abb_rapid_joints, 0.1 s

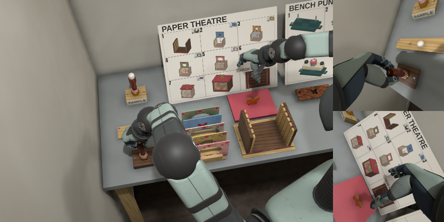R joints 150 28 38 111 46 -5 -14, 529 -183 954, 0 0 -100, 100 0 0, 81, tips 13 -10 103, 18 89 104, 3 90 105, -11 90 102. L joints 150 12 15 107 38 -19 22, 516 257 903, -15 -11 -98, -76 -62 18, 21, tips 13 -22 105, 20 -55 106, 5 -56 106, -9 -35 49. Torso joints 606. Base. Camera -28 397 1856, 52 -24 -82, -51 -86 -8
T_ROB_R: MoveAbsJ [149.6,28.3,38.2,111.3,45.8,-5.3,-14.2], vmax, fine, tool0;
T_ROB_R: g_MoveTo 80.6;
T_ROB_R: Set_thumb [12.5,-10.3,103.3];
T_ROB_R: Set_index [17.8,89.0,104.3];
T_ROB_R: Set_middle [3.3,89.6,105.3];
T_ROB_R: Set_ring [-10.6,89.9,102.2];
T_ROB_L: MoveAbsJ [149.7,11.7,15.0,106.7,37.9,-19.2,22.2], vmax, fine, tool0;
T_ROB_L: g_MoveTo 20.8;
T_ROB_L: Set_thumb [13.0,-21.7,104.6];
T_ROB_L: Set_index [20.3,-54.8,105.7];
T_ROB_L: Set_middle [5.4,-55.5,105.5];
T_ROB_L: Set_ring [-8.5,-34.9,48.9];
Set_torso [605.6];
Set_base [0.0,0.0,0.0];

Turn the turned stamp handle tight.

T_ROB_L: MoveAbsJ [152.6,18.3,10.8,109.2,24.9,-15.1,-6.1], vmax, fine, tool0;
T_ROB_L: g_MoveTo 6.3;
T_ROB_L: Set_thumb [13.7,-37.8,100.3];
T_ROB_L: Set_index [18.9,-46.3,103.4];
T_ROB_L: Set_middle [5.1,-46.8,102.4];
T_ROB_L: Set_ring [-8.6,-35.7,47.1];
Set_base [0.0,0.1,0.0];
